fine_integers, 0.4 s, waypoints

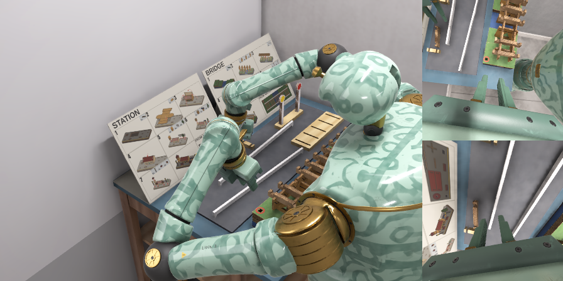R 584 -149 95, 2 11 -99, -89 -44 -7, 26. L 359 60 233, -3 -42 -91, -100 8 -1, 22. Base. Camera -203 788 1037, 55 -59 -59, -75 -66 -5
58406,-14930,9543,-25772,15940,606,2600,35931,6010,23271,18945,-20578,4232,2226,0,0,0

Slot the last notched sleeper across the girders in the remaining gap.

63310,-10770,5751,-23126,19791,1541,2600,35923,5998,23272,18936,-20573,4236,2226,4,-10,-3
